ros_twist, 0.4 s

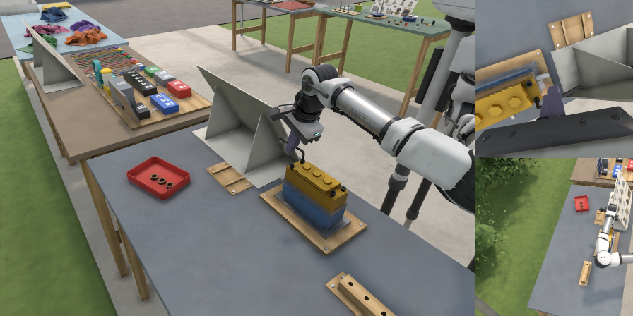R 573 -284 159, 0 -28 -96, -9 -96 28, 0. Base. Camera 1115 219 639, -48 -66 -58, -81 58 0

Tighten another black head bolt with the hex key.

twist: {linear: {x: -0.103, y: 0.009, z: 0.000}, angular: {x: 0.20, y: -0.01, z: 0.00}}
gripper: {position: 0.000}
cmd_vel: {linear: {x: 0.000, y: 0.000}, angular: {z: 0.000}}
